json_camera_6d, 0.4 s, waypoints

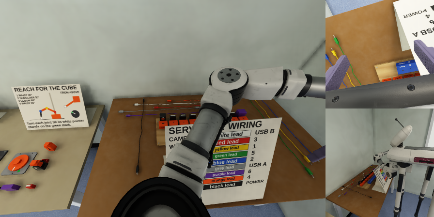R 508 144 372, 0 69 72, -100 3 -3, 110. Base. Camera 1478, 0 -69 -72
{"arm": {"position": [0.508, 0.144, 0.372], "rotation": [0.039, 0.721, -0.692, -0.999, 0.028, -0.027], "gripper": 0.110}, "base": [0.000, 0.000, 0.000]}

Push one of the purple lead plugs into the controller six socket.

{"arm": {"position": [0.508, 0.144, 0.372], "rotation": [0.039, 0.721, -0.691, -0.999, 0.029, -0.026], "gripper": 0.110}, "base": [0.024, -0.022, 0.022]}
